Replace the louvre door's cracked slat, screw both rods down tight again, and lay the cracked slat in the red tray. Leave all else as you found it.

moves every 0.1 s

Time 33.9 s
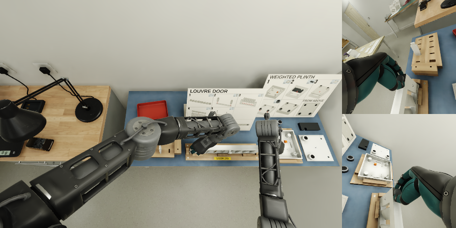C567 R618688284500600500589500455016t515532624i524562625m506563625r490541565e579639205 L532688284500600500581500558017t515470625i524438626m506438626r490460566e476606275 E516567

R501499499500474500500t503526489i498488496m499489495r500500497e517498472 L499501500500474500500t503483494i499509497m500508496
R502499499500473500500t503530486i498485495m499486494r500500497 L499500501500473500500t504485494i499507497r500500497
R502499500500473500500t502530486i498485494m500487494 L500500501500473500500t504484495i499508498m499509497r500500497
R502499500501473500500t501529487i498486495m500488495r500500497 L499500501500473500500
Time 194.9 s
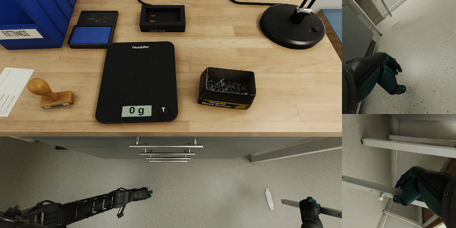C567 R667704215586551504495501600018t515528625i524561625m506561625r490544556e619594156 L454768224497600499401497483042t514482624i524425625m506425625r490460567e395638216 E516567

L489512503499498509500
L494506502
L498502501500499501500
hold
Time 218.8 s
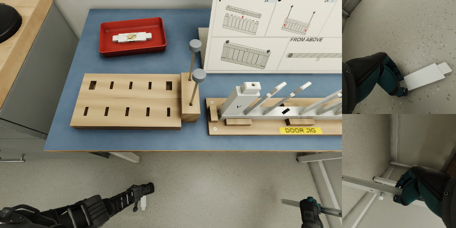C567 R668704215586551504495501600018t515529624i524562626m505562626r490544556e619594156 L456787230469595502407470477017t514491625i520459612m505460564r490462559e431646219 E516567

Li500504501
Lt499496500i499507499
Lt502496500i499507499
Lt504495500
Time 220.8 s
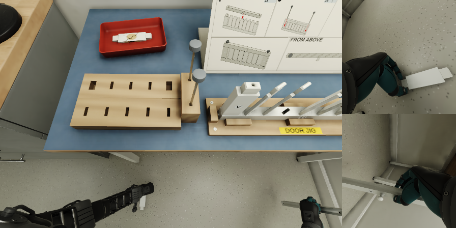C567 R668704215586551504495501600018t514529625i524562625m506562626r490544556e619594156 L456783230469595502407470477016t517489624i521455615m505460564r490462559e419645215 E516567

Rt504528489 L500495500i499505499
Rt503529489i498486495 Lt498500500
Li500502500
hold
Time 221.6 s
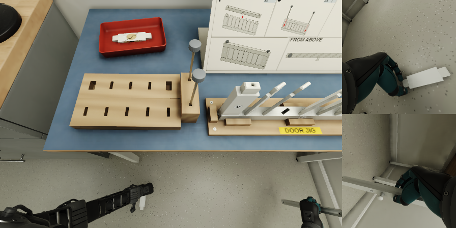C567 R668704215586551504495501600018t515529625i524562626m506562626r490544556e619594156 L456781230472596503406473481013t516489624i520460614m505460564r490462559e414645216 E516567

L495496499499506495500
L496496500500506495500
L496497498499506495500
L496497498499506495500
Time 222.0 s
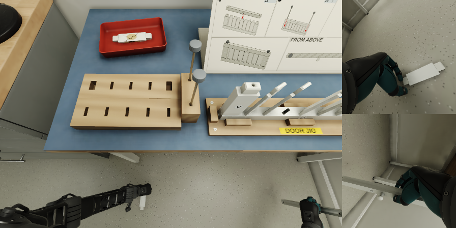C567 R668704215586551504495501600018t515529625i524562626m506562626r490544556e619594156 L454779229479598504403479490013t516489624i520460614m505460564r490462559e409643220 E516567

L496496499499507495500
L496496499499507495500
L495496500500506495500
L496497499500505496500
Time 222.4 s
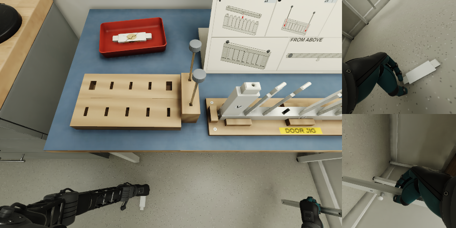C567 R668704215586551504495501600018t515529625i524562626m506562626r490544556e619594156 L453778229487599506401487500013t516489624i520460614m505460564r490462559e405642224 E516567

L496498498499504497500
hold
hold
L501500500500501500500
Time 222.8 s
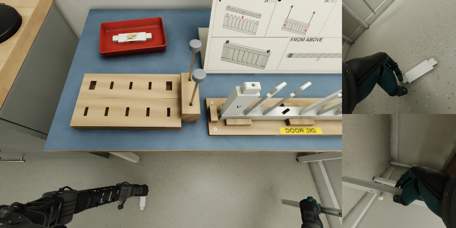C567 R668704215586551504495501600018t515529625i524562626m506562626r490544556e619594156 L451777229490599505401489503013t516489624i520460614m505460564r490462559e404642225 E516567

hold
L500500500500500500500
Li500499501
Lt500503501i501488508m500500501
Lt500511501i501468514m501499504r500500502
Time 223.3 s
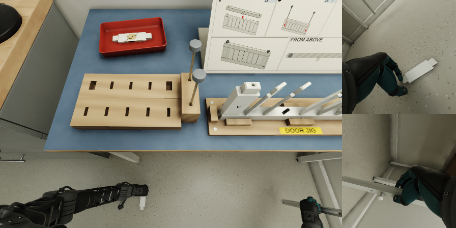C567 R668704215586551504495501600018t515529625i524562626m506562626r490544556e619594156 L452777228490599505401489504015t516489624i520457616m505460564r490462559e404642226 E516567

Lt499519500i498448511m501499505r500499504
Lt499519498i497449502m501497508r500499505
Lt500513498i495466496m500498505r500499504
Lt500506498i496485495m500498505r500498504
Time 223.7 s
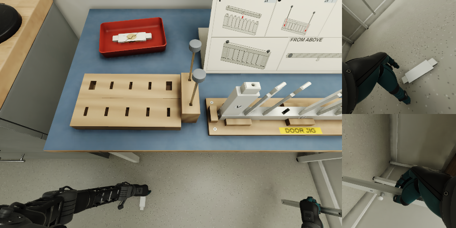C567 R668704215586551504495501600018t515529625i524562626m506562626r490544556e619594156 L452777228490599505401489504066t515510624i518399626m506458572r490461563e404642226 E516567

Li497495498
hold
Lt500491502i500512502
Lt500484501i500517499
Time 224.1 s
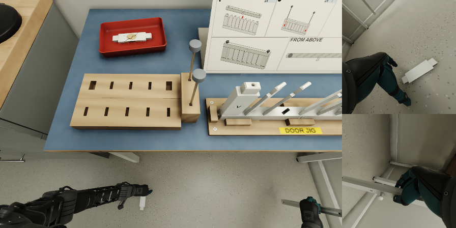C567 R668704215586551504495501600018t515529625i524562626m506562626r490544556e619594156 L452777228490599505401489504068t515510623i515397624m506457574r490460566e404642226 E516567

Lt500484498i500515497
Lt500489494i500512487
Lt501490488i501512484
Lt501490485i501511487
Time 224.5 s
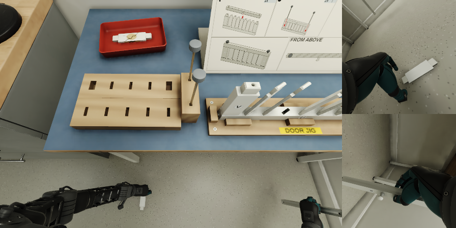C567 R668704215586551504495501600018t515529625i524562626m506562626r490544556e619594156 L452777228490599505401489504038t515492618i516420613m506457574r490460566e404642226 E516567

Lt501488488i501510494
Lt501488493i501508499
Lt499497499i500504499m500500499r500500499
Lt500489497i502512496m500500497r500500497
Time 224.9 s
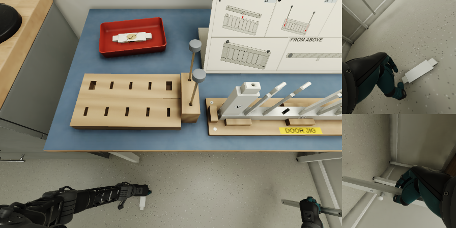C567 R668704215586551504495501600018t515529625i524562626m506562626r490544556e619594156 L452777228490599505401489504020t517478607i517430607m506457574r490460566e404642226 E516567

Lt500499499i500501500m500499500r499500500
Lm500500501r500500501
Lt501501500i500499501
Lt501500501i500498501
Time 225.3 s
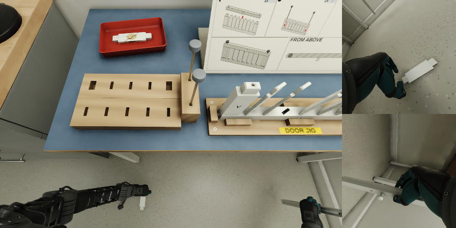C567 R668704215586551504495501600018t515529625i524562626m506562626r490544556e619594156 L452777228490599505401489504016t517476606i517433607m506457574r490460566e404642226 E516567

Lt500499501
hold
hold
L501498500t499506500i499493500
L501496500t498513505i498487505
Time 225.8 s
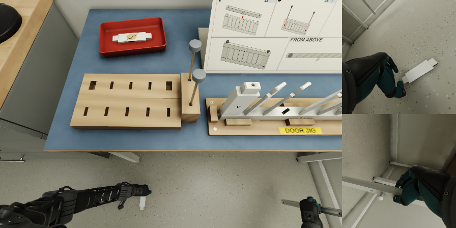C567 R668704215586551504495501600018t515529625i524562626m506562626r490544556e619594156 L452777229490599505401489504018t517476607i517430608m506457574r490460566e404642226 E516567

L500495500
L499496500
L500497500
hold
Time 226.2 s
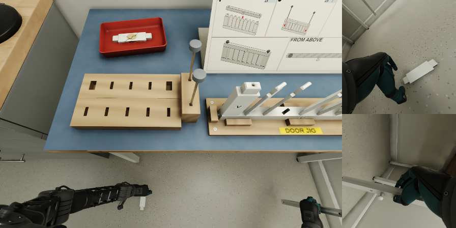C567 R668704215586551504495501600018t515529625i524562626m506562626r490544556e619594156 L452775229490599505401489504036t515488612i515418613m506457574r490460566e401641226 E516567

hold
hold
Ri497485494
Lt495497502
Lt493477500
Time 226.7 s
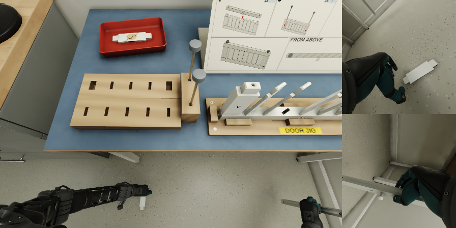C567 R668704215586551504495501600018t515529625i523562625m506562626r490544556e619594156 L452775229490599505401489504034t512487613i515418613m506457574r490460566e401641226 E516567

Rt503530489m500485493 Lt497465498
Rt504531488i498484494m500484493 Lt501465496
Lt503475496
Rt503530488
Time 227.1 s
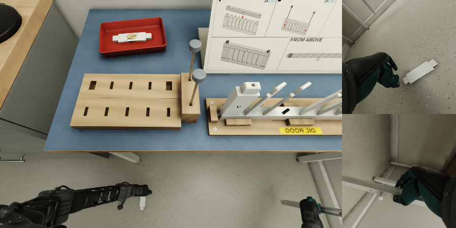C567 R668704215586551504495501600018t515529625i524562625m507562626r490544556e619594156 L452775229490599505401489504000t511448610i515418613m506457574r490460566e401641226 E516567

Lt501494500
Rt503529489i497485495m498485493 Lt500498501
Lt499500502
Lt499502503
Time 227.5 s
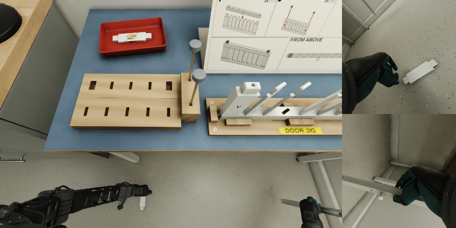C567 R668704215586551504495501600018t515529625i523562626m506562626r490544556e619594156 L452775229490599505401489504000t511445611i515418613m506457574r490460566e401641226 E516567

Lt499502504
Rt503528489i498485494 Lt499502504
Lt499502504
Rt502527490 Lt497507505
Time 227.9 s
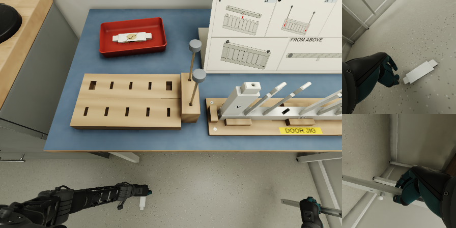C567 R668704215586551504495501600018t515529625i524562625m506562626r490544556e619594156 L452775229490599505401489504000t510448616i515418613m506457574r490460566e401641226 E516567

Rt503528489 Lt496512505
Rt503530488 Lt497512504
Lt498509503
Lt499505502
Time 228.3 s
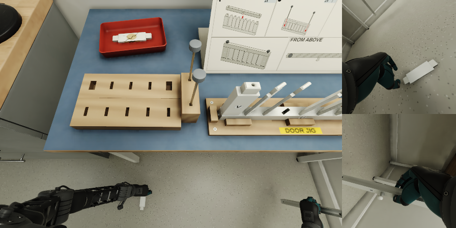C567 R668704215586551504495501600018t515529624i524562625m506562626r490544556e619594156 L452775229490599505401489504008t506460621i515418613m506457574r490460566e401641226 E516567

Rt503531488i497484494m500485492 Lt499503501
Lt499503501
Lt499502501
Rm499485493
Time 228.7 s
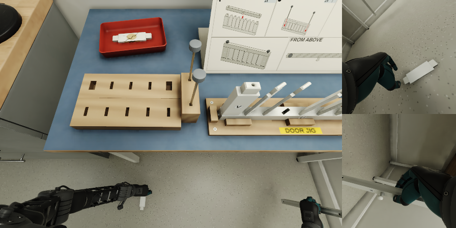C567 R668704215586551504495501600018t515529625i523562625m507562625r490544556e619594156 L452775229490599505401489504011t505464622i515418613m506457574r490460566e401641226 E516567

hold
hold
Lt511500502i506508505
hold
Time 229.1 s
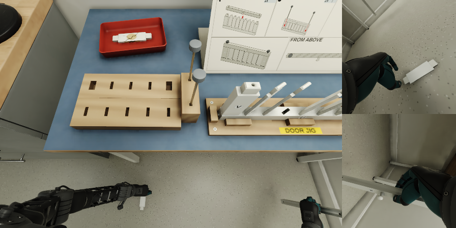C567 R668704215586551504495501600018t515529625i523562625m507562625r490544556e619594156 L452775229490599505401489504010t510464624i519421616m506457574r490460566e401641226 E516567

Li505508504
Li501509503
Li500509503
Li499509502
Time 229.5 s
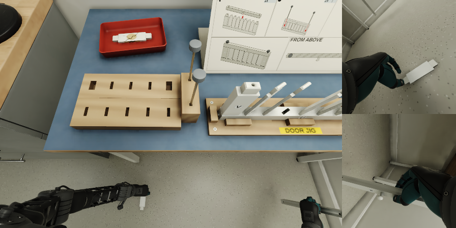C567 R668704215586551504495501600018t515529625i523562625m507562625r490544556e619594156 L452775229490599505401489504004t515464625i521432620m506457574r490460566e401641226 E516567

Li500503503
Li500498503
Li500495503
Li500494503
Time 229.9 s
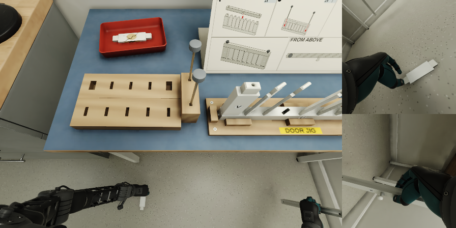C567 R668704215586551504495501600018t515529625i523562625m507562625r490544556e619594156 L452775229490599505401489504005t515464625i521431624m506457574r490460566e401641226 E516567

hold
Ri498485495
Lt500510500i496491496
Lt501515495i495494482
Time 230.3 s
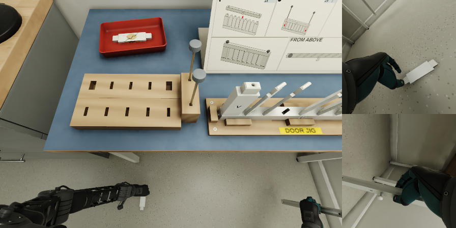C567 R668704215586551504495501600018t515529625i523562626m507562625r490544556e619594156 L452775229490599505401489504013t515468625i519424623m506457574r490460566e401641226 E516567

Lt501517487i496496483
Rt502530488 Lt500514483i498502488
Lt500509487i500501497
Rt502529489i498486495 Lt500500493i500499499
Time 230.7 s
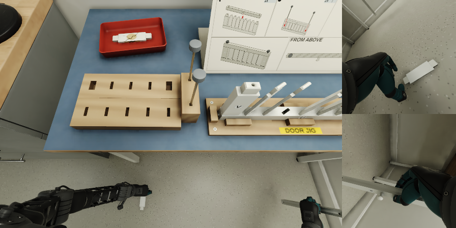C567 R668704215586551504495501600018t515529625i523562626m507562625r490544556e619594156 L452775229490599505401489504028t516483608i516424608m506457574r490460566e401641226 E516567

Lt500498498i500501500
hold
hold
Lt501489504
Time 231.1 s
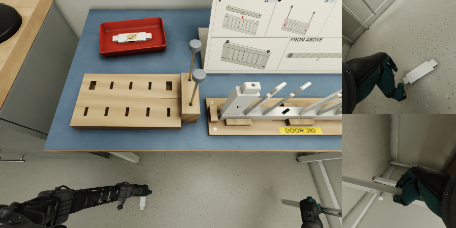C567 R668704215586551504495501600018t515529625i523562626m507562625r490544556e619594156 L452775229490599505401489504025t516481607i516425608m506457574r490460566e401641226 E516567

Lt502478501
Lt502480501
Lt501488501
Lt500496502
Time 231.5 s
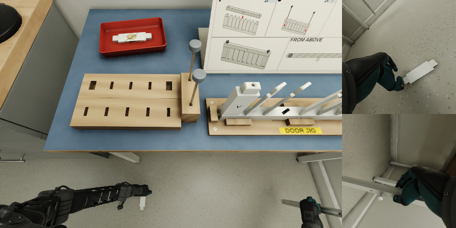C567 R668704215586551504495501600018t515529625i523562626m507562625r490544556e619594156 L452775229490599505401489504004t518460610i516425608m506457574r490460566e401641226 E516567

Lt500499503
Lt499501504
Lt499502504
Lt499503505
Lt499503504
Lt499503504
Lt499503504
L500501500
L500503500500499502500t500503503
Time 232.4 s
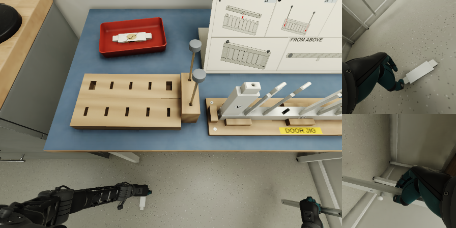C567 R668704215586551504495501600018t515529625i523562626m507562625r490544556e619594156 L452775228490599505401489504009t516465621i516425608m506457574r490460566e402641226 E516567

L500505501500499504500t500503503
L500507501500499506500t500502502
L500507501500498506500
L500507500500498506500
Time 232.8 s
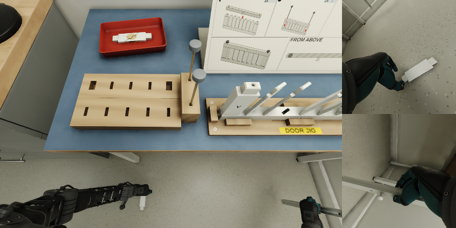C567 R668704215586551504495501600018t515529625i523562626m507562625r490544556e619594156 L451778229482598505402482502012t516468623i516425608m506457574r490460566e405642226 E516567

L499507499499499506500t499501500
L500507499499499506500
L499507501500498506500t500502501
L500506500500498505500t500502501
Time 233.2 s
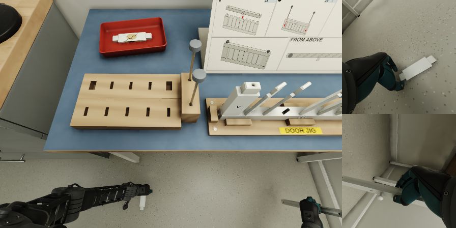C567 R668704215586551504495501600018t515529625i523562626m507562625r490544556e619594156 L450781229473596504404473500013t515469624i516425608m506457574r490460566e410643227 E516567

L500505500500499504500t500502501
L500503500500499503500
hold
hold
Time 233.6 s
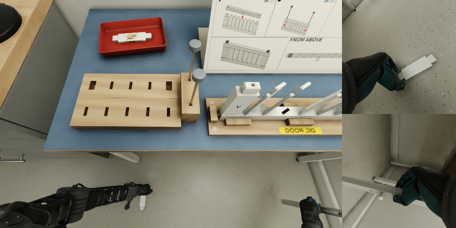C567 R668704215586551504495501600018t515529625i523562626m507562625r490544556e619594156 L450782229469595503405469498015t515471624i516425608m506457574r490460566e412644228 E516567

L500501501
L499502501499500497500
L498503500499500495500
L498503500500500496500
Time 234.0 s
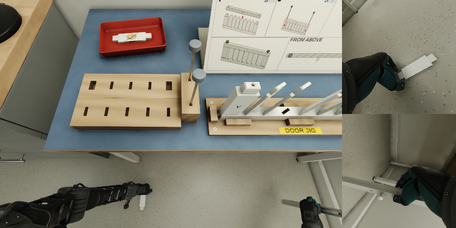C567 R668704215586551504495501600018t515529625i523562626m507562625r490544556e619594156 L450783229473596502404473498015t515471624i516425608m506457574r490460566e413644227 E516567

L499503499
L500503499
L501503500
L501502500
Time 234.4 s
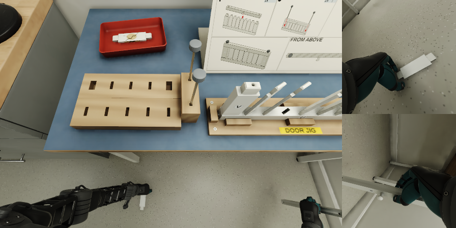C567 R668704215586551504495501600018t515529625i523562626m507562625r490544556e619594156 L450784229474597503403474498015t515471624i516425608m506457574r490460566e416645226 E516567

L500502500
L499502500
L500502500
L500500500t500499499
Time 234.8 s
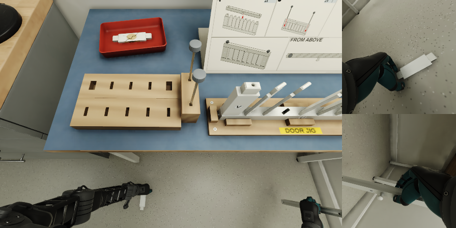C567 R668704215586551504495501600018t515529625i523562626m507562625r490544556e619594156 L450785229474597503403474498015t515472624i516425608m506457574r490460566e418645226 E516567

Rt503529489i499487495 Lt503499500
hold
Lt499500500
Lt500500499
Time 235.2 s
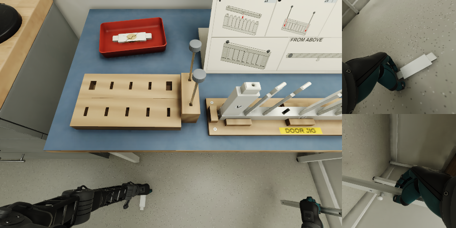C567 R668704215586551504495501600018t515529625i525562625m508562625r490544556e619594156 L450785229474597503403474498015t516471624i516425608m506457574r490460566e417645226 E516567

Lt501500500
Lt500500499
Lt498500500
L500501501
L500502500
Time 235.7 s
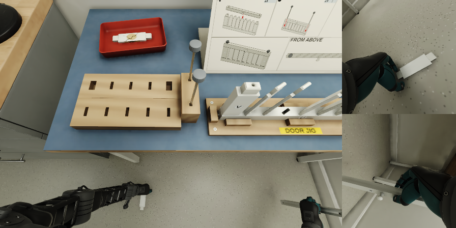C567 R668704215586551504495501600018t515529625i525562625m508562625r490544556e619594156 L450785229474597503403474498015t515471624i516425608m506457574r490460566e418645226 E516567

L501502500t500499500
Lt505500500
Lt510500500
Lt512500500
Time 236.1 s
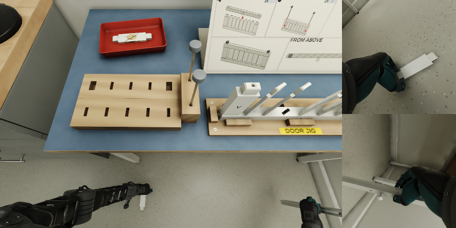C567 R668704215586551504495501600018t515529625i525562625m508562625r490544556e619594156 L450785229474596503404474498016t517473624i516425608m506457574r490460566e419645226 E516567

Lt512500500
Lt512499500
L498502495t511499500
hold
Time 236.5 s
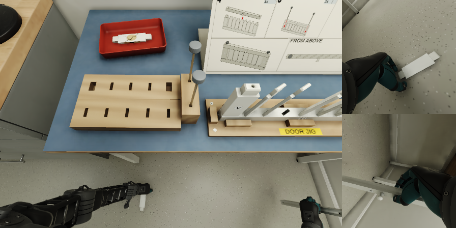C567 R668704215586551504495501600018t515529625i525562625m508562625r490544556e619594156 L450785230474596503404474498018t521474624i516425608m506457574r490460566e419645226 E516567

Lt509498500
L497501494t507498500
L497496494t505498500
Rt504530489 L498490494t503498500
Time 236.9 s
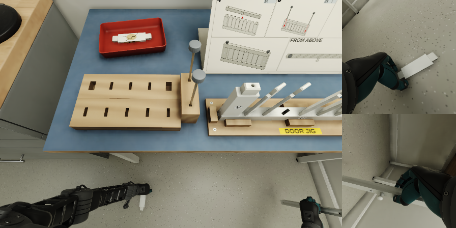C567 R668704215586551504495501600018t515529625i525562625m508562625r490544556e619594156 L450784229474596503404474498016t526472624i516425608m506457574r490460566e416645227 E516567

L499484498t493498500
L499482502t489498499
L500484502t490499499
L501487500
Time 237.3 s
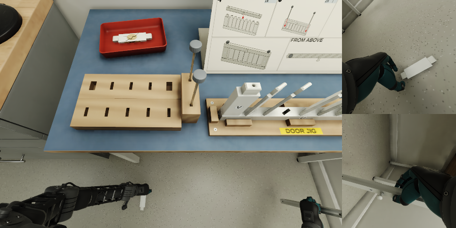C567 R668704215586551504495501600018t516529625i525562625m508562625r490544556e619594156 L450777229474597503403474498014t515470624i516425608m506457574r490460566e405642228 E516567

L501493498
hold
L500500500
hold
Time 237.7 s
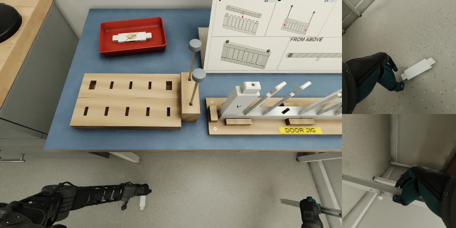C567 R668704215586551504495501600018t516529625i525562625m508562625r490544556e619594156 L450776229474597503403474498014t514470624i516425608m506457574r490460566e402641229 E516567

hold
Lt511497501i500493503m500500506r500500501
Lt536480494i501468507m498489531r500501516
Lt549462480i503449501m497447551r497475548
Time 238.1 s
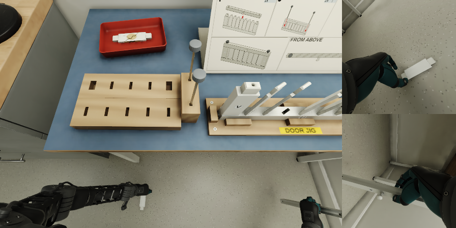C567 R668704215586551504495501600018t516529625i525562625m508562625r490544556e619594156 L450776229474597503403474498016t538461623i516405615m505454595r490461576e402641229 E516567

Lt540447463i508444487m498403529r493423547
Lt510444456i508466485m500403495r493402518
Lt494460466i507484489r496424487
Lt492482484i504495495m501487491
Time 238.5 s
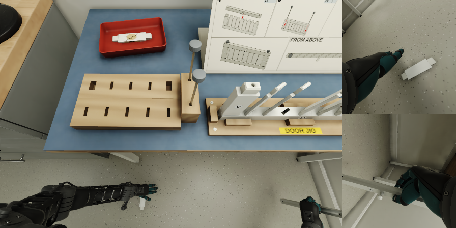C567 R668704215586551504495501600018t516529625i525562625m508562625r490544556e619594156 L450776229474597503403474498030t563399575i525359600m504350606r483364606e402641229 E516567

Lt495497499i503502502m500508507r500491492
Lt496508511i502512511m500551521r501520512
L500500500t488515517i503520516m501595497r504576512
Lt479519517i502523516m501593456r507600475
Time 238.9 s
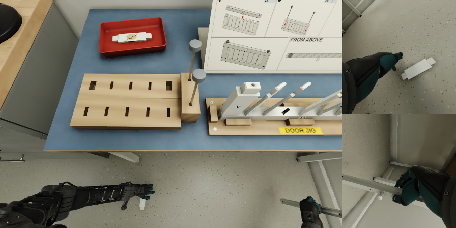C567 R668704215586551504495501600018t516529625i525562625m508562625r490544556e619594156 L450776229474597503403474498000t553409588i529374613m506428620r485412620e402641229 E516567

Lt477515510m500556442r506574441
Lt483507503i500509505r503528446
Lt492504500i500507503
Lt498503502m500500493r500499494
